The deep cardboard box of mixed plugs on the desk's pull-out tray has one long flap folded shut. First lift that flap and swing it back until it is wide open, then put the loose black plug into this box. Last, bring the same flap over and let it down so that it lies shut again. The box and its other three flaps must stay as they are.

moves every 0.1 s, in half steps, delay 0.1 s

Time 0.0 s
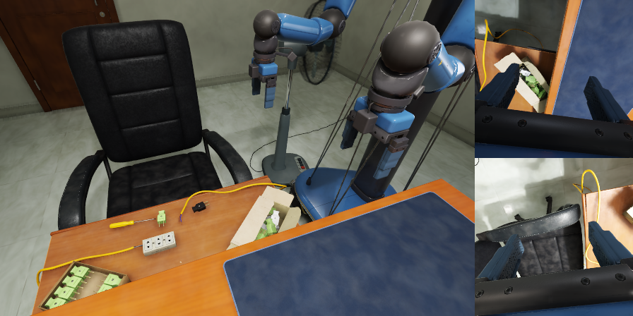C540 R519597445500600500533500406094e582549494 L566587352500600500533500406094e625553398

hold
R499476498496500506500 L483488502501492506500
R496438497489500514500 L455470504503482519500
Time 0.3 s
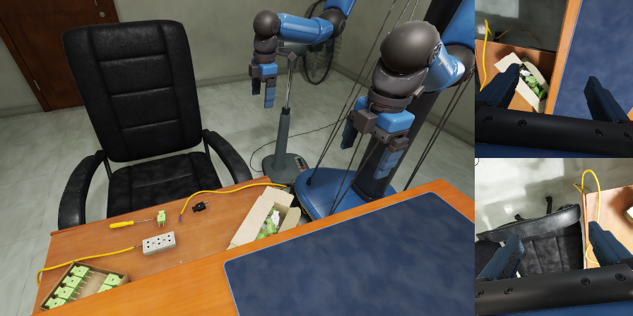C540 R519597445499600500533500406094e582549494 L565587352500600500534500406094e625553398

R496412496483500520500 L438458506503474525500
R496402496482500522500 L434456506504472527500
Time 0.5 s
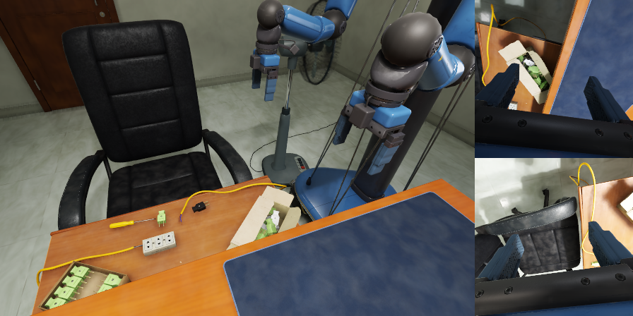C540 R519588444493600495533497406094e583550495 L559583352491600501541504409094e624553398

R494398496481500525500 L434456506504472527500
R494396496481500525500 L433456504506472526500
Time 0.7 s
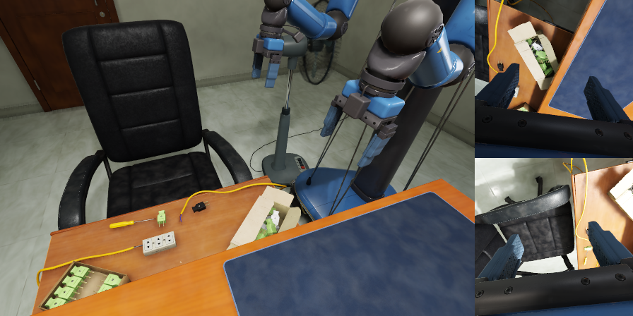C540 R518577444484598487533494406094e585551496 L552578353481598501550510414094e622552397

R496406496484500521500 L435456503506474526500
R496418496485500519500 L435456503504474527500
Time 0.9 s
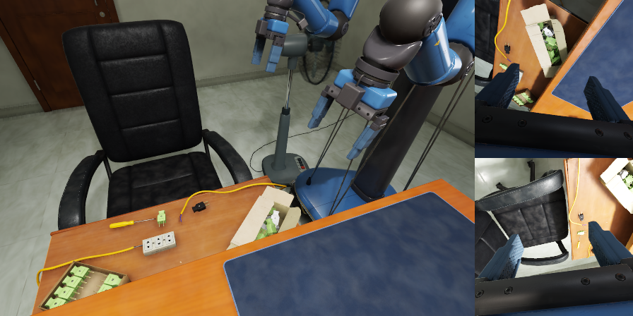C540 R518564443473594479534489407094e586552497 L543572353469595500559519422094e619551395

R496444497490500512500 L433454504504472527500
R498478501496500504500 L435454503504472527500
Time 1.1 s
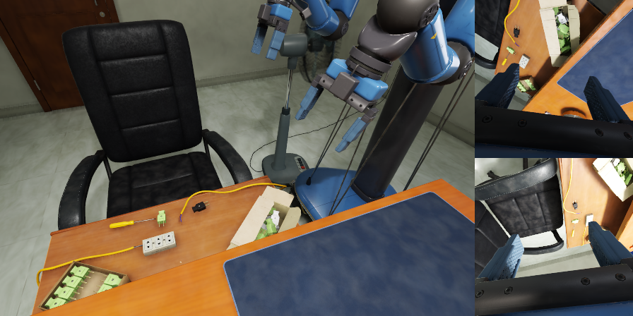C540 R517558443469592476535487407094e586552497 L537568354462593499563525427094e618551395

R498496501 L436456502504472527500
R500500500 L436454502504474527500
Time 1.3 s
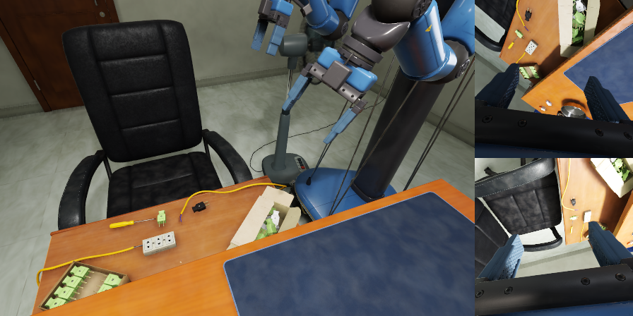C540 R517557443468591475535487407094e586551497 L530563354453588496568533435094e616550395

L434452501504474527500
L436454502504472527500
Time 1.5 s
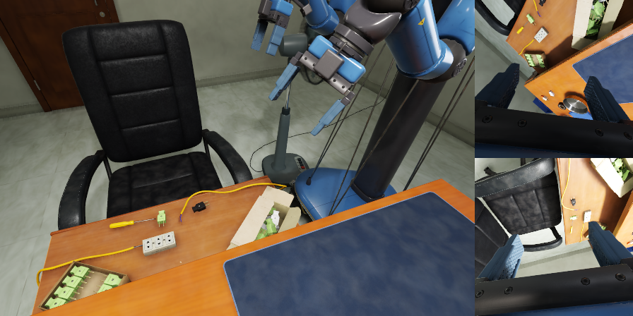C540 R517557443468591475535487407094e586551497 L523558354445583492571541442094e615549395

L438456501503472525500
L440454501503474525500
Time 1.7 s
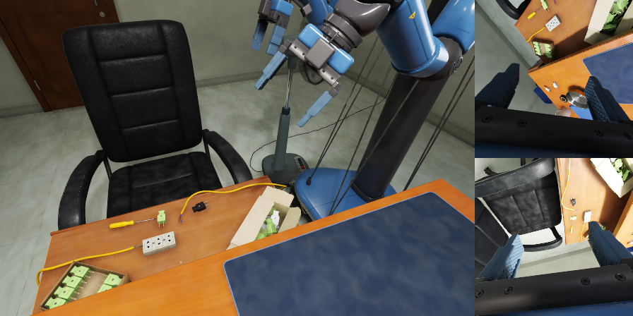C540 R517557443468591475535487407094e586551497 L516553354439578487572549451094e612548396

L456466502503482519500
R500500500 L482486500500492509500
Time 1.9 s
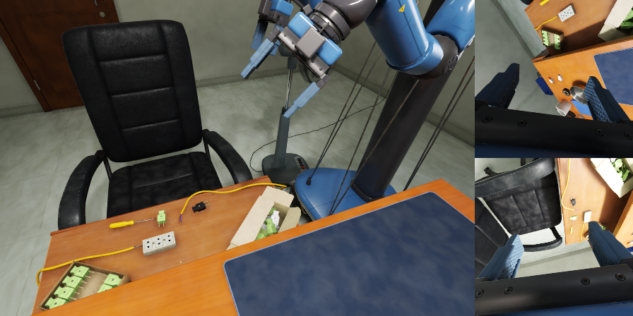C540 R517557443468591475535487407094e586551497 L509549355433573482572556458094e610547396

L497496499
hold
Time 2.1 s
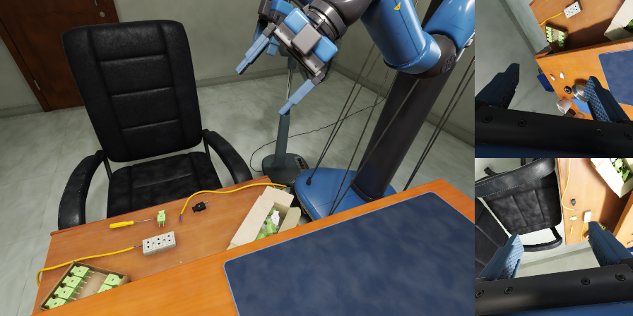C540 R517557443468591475535487407094e586551497 L508548354432571481572557460094e609547396

hold
hold
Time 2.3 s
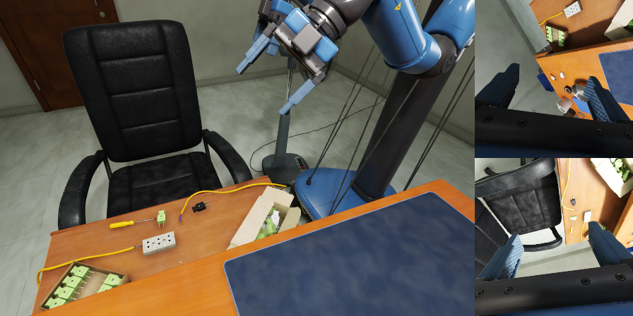C540 R517557443468591475535487407094e586551497 L508548354432571481571557460094e609547397

hold
R500504500 L500504500
R500512500e500512500 L500512500e500512500
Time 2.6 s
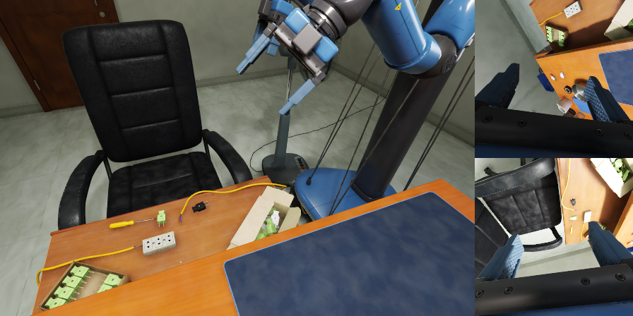C540 R517557443468591475535487407094e586551497 L508548355432571481571557460094e609547397

R501520502e499522498 L500520500e500522500
R501524502e499528498 L500526500e500530500
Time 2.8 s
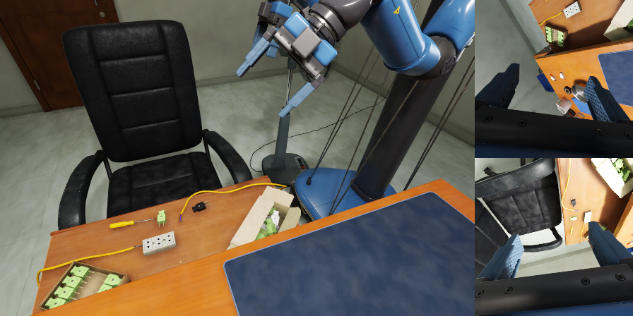C540 R517559443468591475535487407094e586552497 L508550355432571481571557460094e609548397

R500530500e499534498 L500530500e500534500
R500540500e500540500 L501538502e500540500
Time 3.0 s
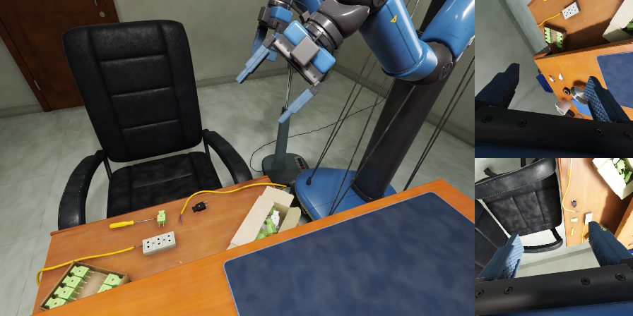C540 R517562443468591475535487407094e586556497 L508553354432571481571557459094e609551397

R500546500e503542501 L501546502e503544501
R500552500e504544503 L500552500e505544502
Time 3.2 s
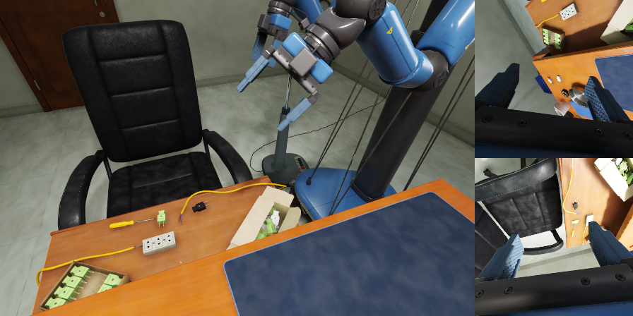C540 R517567443468591475535487407094e586560497 L508558355432571481571557459094e609555397

R502548499e504542503 L500548500e503544501
R502540499e500542500 L500542500e500542500
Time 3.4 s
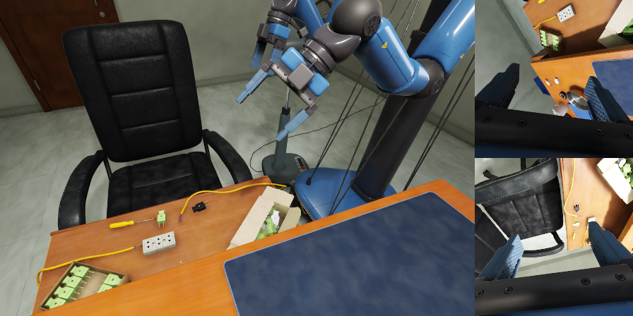C540 R517573443468591475535487407094e587565497 L508564355432571481571557459094e610560397

R500540500e500542500 L500542500e500542500
R500542500e500542500 L500542500e500542500
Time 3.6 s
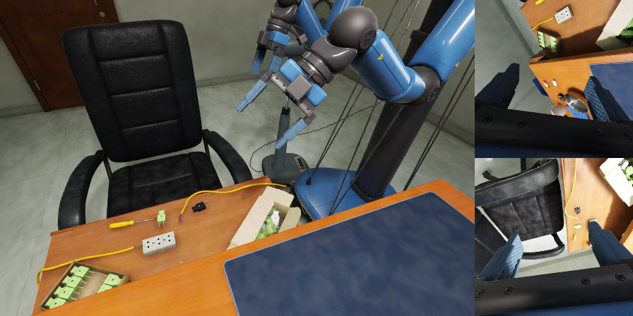C540 R517578443468591475535487407094e587572497 L508570355432571481571557459094e610567397

R500542500e500542500 L503540501e502542499
R500540500e500542500 L503540501e502542499
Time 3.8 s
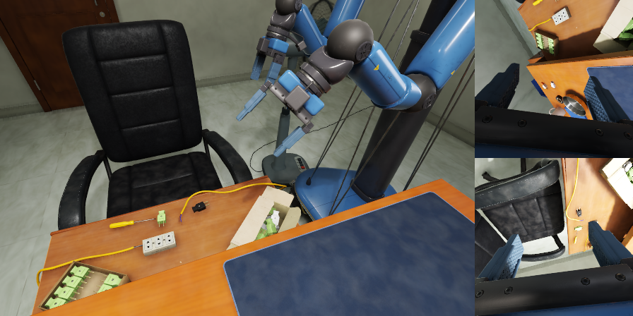C540 R517582443468591475535487407094e587574497 L508573355432571481571557459094e610570397

R500538500e499540498 L500540500e500542500
R500540500e500540500 L500540500e500540500
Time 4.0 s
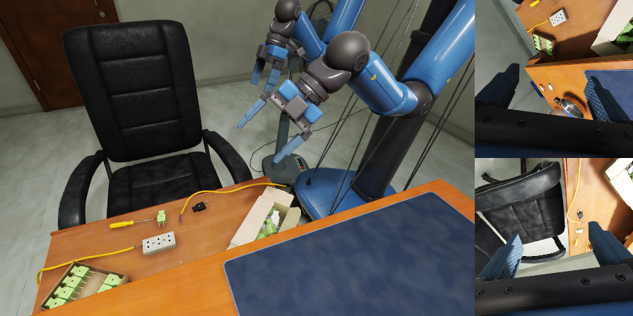C540 R517587443468591475535487407094e587579497 L508578355432571481571557459094e610574397

R500540500e500540500 L500540500e500540500
R501538502e500540500 L500538500e500540500
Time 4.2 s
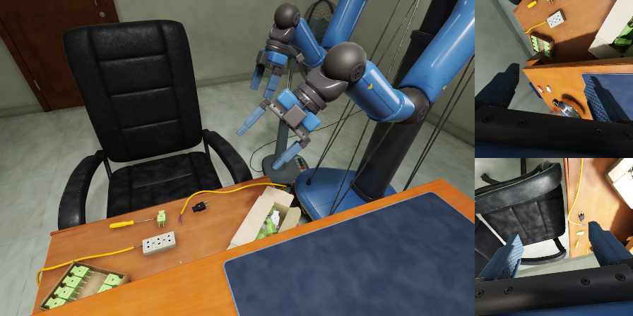C540 R517591443468591475535487407094e587583497 L508582355432571481571557459094e610579397

R501536502e499540498 L500536500e500540500
R500540500e500540500 L500540500e500542500
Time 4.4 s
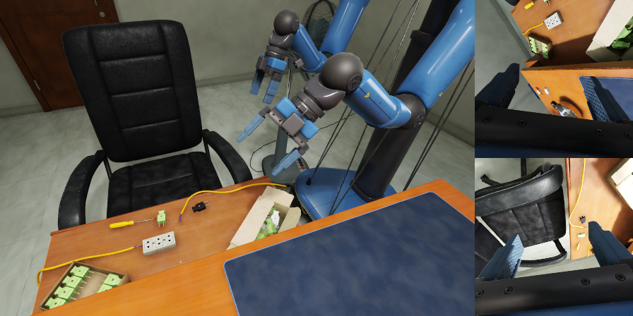C540 R517595443468591475535487407094e587588497 L508586355432571481571557459094e610583397

R500540500e500540500 L500540500e500542500
R500538500e499540498 L500538500e500540500
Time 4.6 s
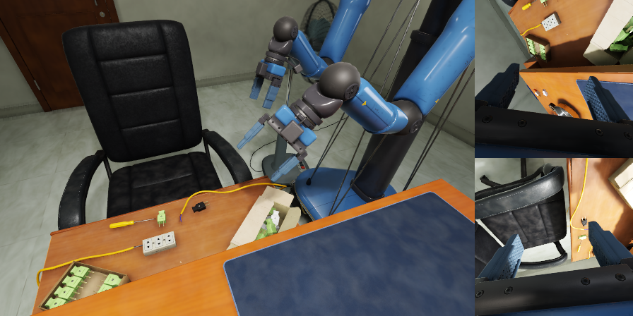C540 R517600443468591475535487407094e587592497 L508591355432571481571557459094e610588397

R500540500e500540500 L500540500e500540500
R500540500e500540500 L501540502e503542501
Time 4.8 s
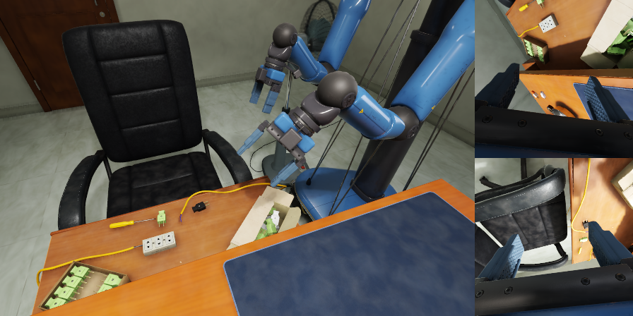C540 R517604443468591475535487407094e587597497 L508595354432571481571557459094e610592397

R502538499e500540500 L501538502e500540500
R500538500e500540500 L500538500e500540500
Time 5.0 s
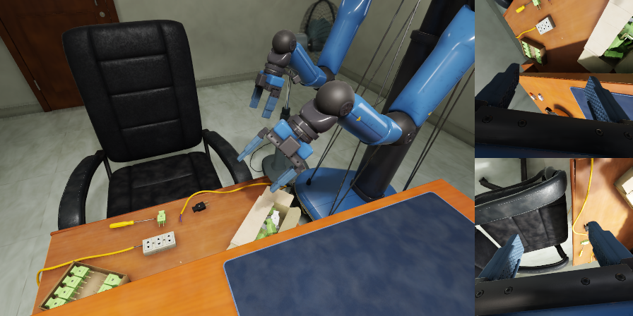C540 R517609443468591475535487407094e587601497 L508600355432571481571557459094e610597397

R500542500e500540500 L500540500e502540499
R501538502e500540500 L500538500e500540500
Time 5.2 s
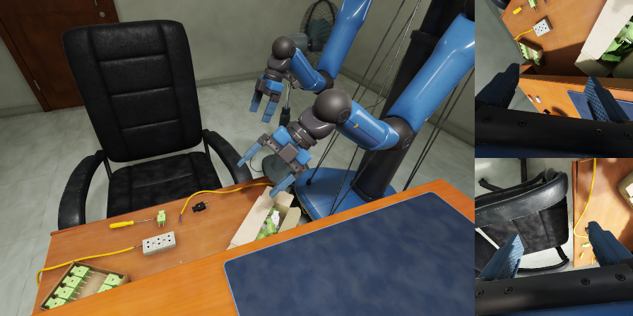C540 R517613443468591475535487407094e587605497 L508604355432571481571557459094e610601397

R501538502e500540500 L500538500e500540500
R500538500e499540498 L502538499e500540500
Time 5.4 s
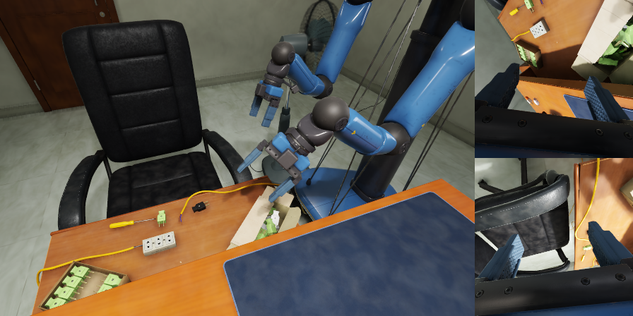C540 R517617443468591475535487407094e587610497 L508609355432571481571557459094e610606397

R500540500e500540500 L502540499e502542499
R500540500e500540500 L500540500e500542500
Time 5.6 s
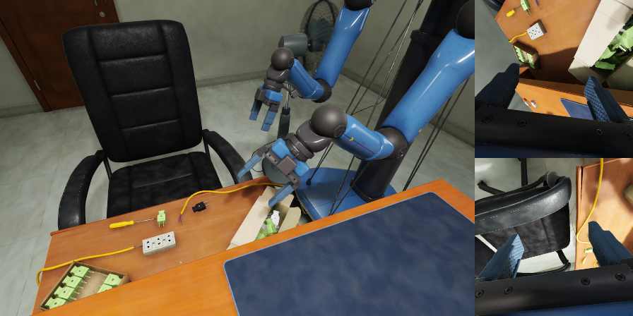C540 R517622443468591475535487407094e587614497 L508613355432571481571557459094e610610397

R500542500e500542500 L500542500e500542500
R500540500e500542500 L500540500e500542500
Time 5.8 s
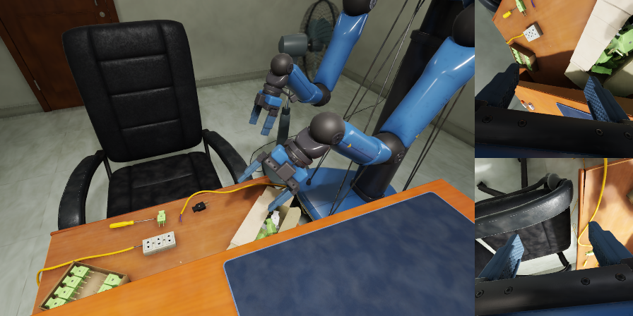C540 R517627443468591475535487407094e587619497 L508618354432571481571557459094e610615397

R502540499e500542500 L500542500e500542500
R502538499e500540500 L500538500e500542500
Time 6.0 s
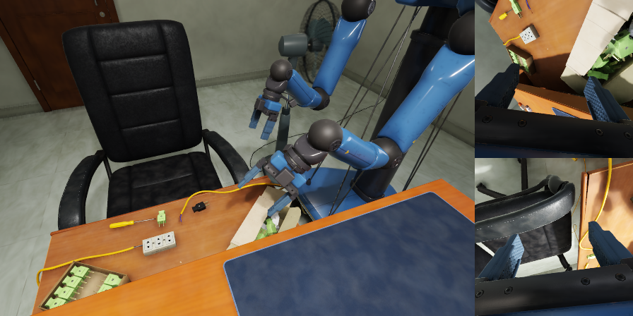C540 R517631443468591475535487407094e587624497 L508622354432571481571557459094e610619397

R500534500e497540499 L501534502e499540498
R500528500e494536496 L501526502e496538497
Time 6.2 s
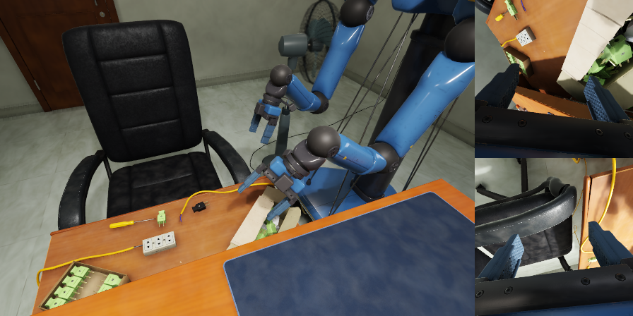C540 R517635443468591475535487407094e587628497 L508627354432571481571557459094e610624397

R501520502e496526497 L500518500e497526499
R501512502e499514498 L500510500e499514498
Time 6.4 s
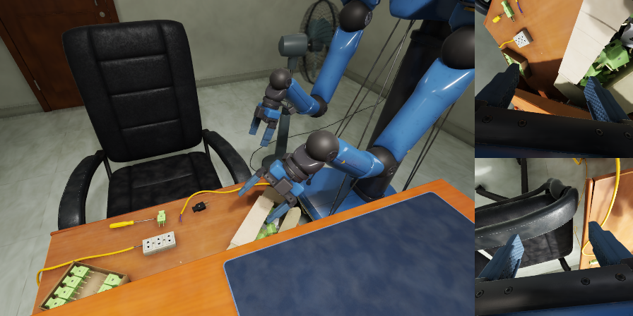C540 R517638443468591475535487407094e586632497 L508629355432571481571557459094e609628397

R500504500
hold
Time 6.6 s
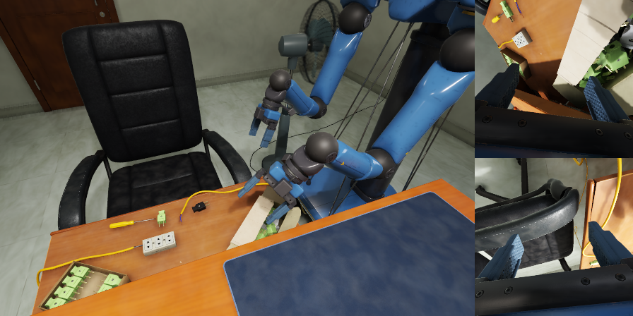C540 R517639443468591475535487407094e586634497 L508630355432571481571557459094e609630397

L500500500
hold
hold
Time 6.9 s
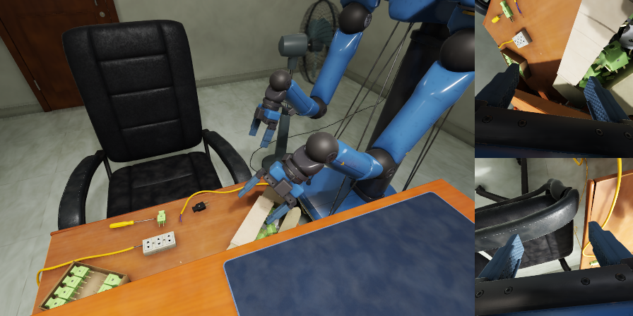C540 R517639443468591475535487407094e586634497 L508630355432571481571557459094e609630397

L499520498
L501538497
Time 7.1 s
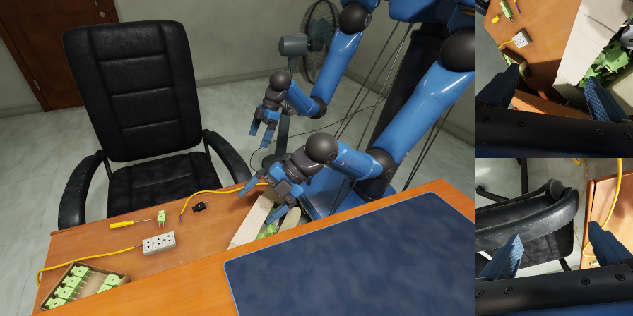C540 R517639443468591475535487407094e586634497 L508630355432571481571557459094e609630397

L499538498
L498530501
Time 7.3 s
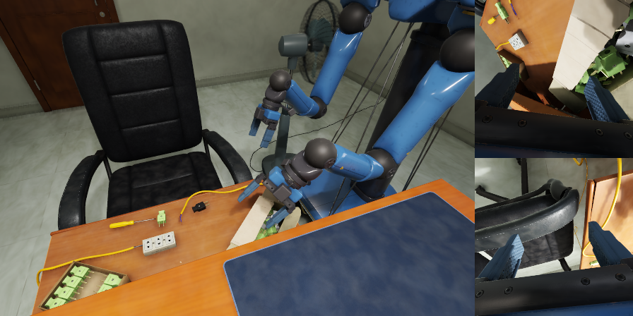C540 R517639443468591475535487407094e586634497 L508635354432571481571557459094e611630397

L496518504
L494510505
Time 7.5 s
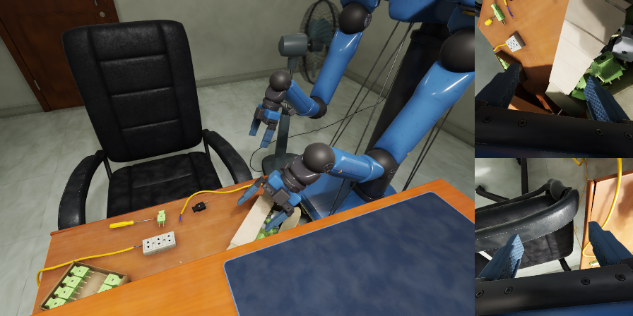C540 R517639443468591475535487407094e586634497 L508638354432571481571557459094e612631398

L491504504
L491500504
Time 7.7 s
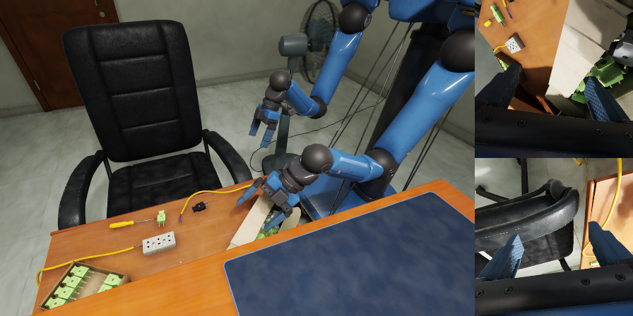C540 R517639443468591475535487407094e586634497 L507639355432571481571557459094e612631398

L495492503
L496484502
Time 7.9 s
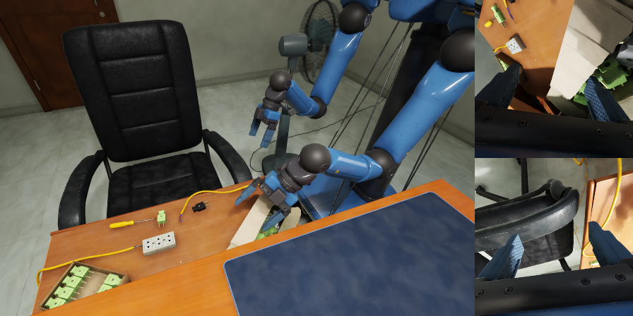C540 R517639443468591475535487407094e586634497 L506639355432571481571557459094e611631398

L493476504
L488470508
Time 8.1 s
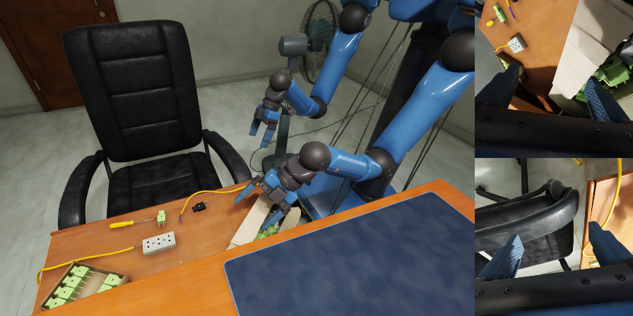C540 R517639443468591475535487407094e586634497 L505637356432571481571557460094e610630398

L479466512496498491500
L470466517491498482500
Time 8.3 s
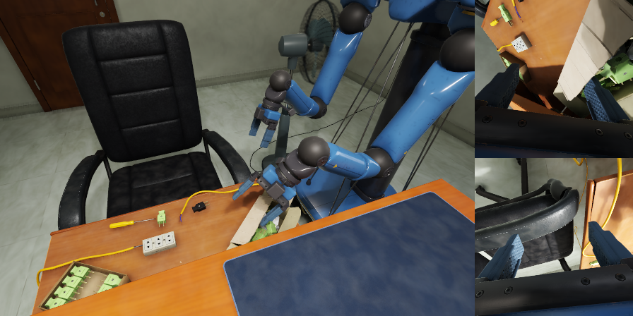C540 R517639443468591475535487407094e586634497 L504633356433572480572556459094e608629398

L461474521488500479500
L453484527487500478500
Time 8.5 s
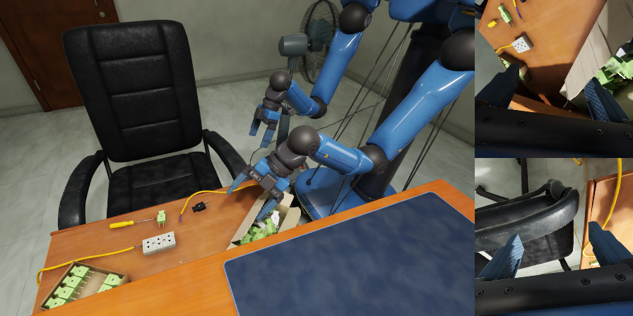C540 R517639443468591475535487407094e586634497 L500630359439576477576549458094e602626397

L450500529486500476500
L450512529486500476500
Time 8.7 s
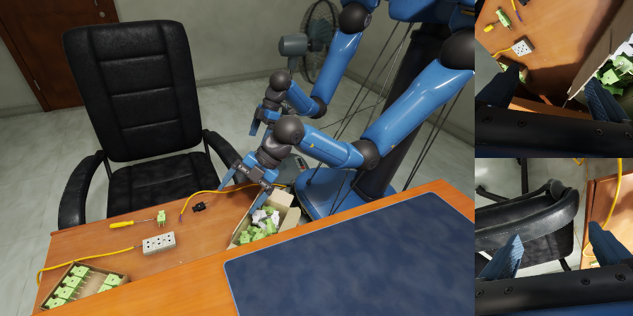C540 R517639443468591475535487407094e586634497 L495629362446579473580540455094e595622398

L455524527486500476500
L461532524488500475500
